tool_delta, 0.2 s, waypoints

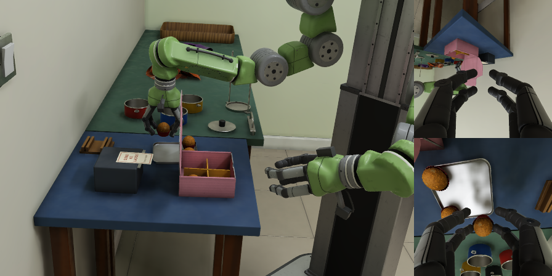R -104 582 1321, -4 98 18, -100 -4 2, 42, tips 18 -29 147, 18 29 146, -18 25 147, -18 -26 147. L 169 461 837, -69 42 58, -64 0 -77, 20, tips 18 18 147, 18 -18 147, -18 -18 147, -18 18 147. Base. Camera 652, 2 42 91, 100 -5 0

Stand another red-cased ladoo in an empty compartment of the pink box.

R465534416474481505501t500501500i500500500m500492498r500508498 L500500499500500500499i500499499m500500500r500500500 B500500500
